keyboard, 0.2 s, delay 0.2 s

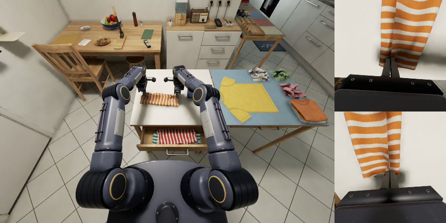R 75 721 628, -1 100 -4, 9 4 100, 1. L -177 721 654, 0 100 3, -9 3 -100, 2. Base. Head 0 56. Camera 1571, 0 83 56, 100 0 0

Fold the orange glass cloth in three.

R> f1 w4 i2 z16 L> d1 w3 i2 l1 z16
